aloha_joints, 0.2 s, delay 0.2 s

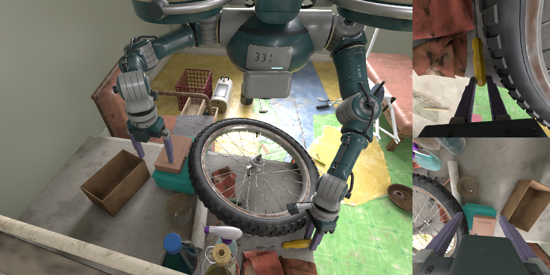R joints 77 50 -70 82 80 -99 30, 394 -279 259, 0 0 -100, 0 -100 0, 80. L joints 55 18 -81 41 60 -54 137, 451 198 30, 21 5 -98, -93 -28 -22, 22. Torso joints 518. Camera 740 -37 718, -69 -18 -70, -22 98 -4
[0.966, 0.311, -1.412, 0.710, 1.041, -0.948, 2.386, 0.28, 1.348, 0.868, -1.225, 1.427, 1.402, -1.721, 0.522, 1.00, 0.518]

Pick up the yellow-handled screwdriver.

[1.038, 0.459, -1.409, 1.027, 1.025, -1.109, 2.525, 0.00, 1.348, 0.868, -1.225, 1.426, 1.401, -1.721, 0.521, 1.00, 0.518]
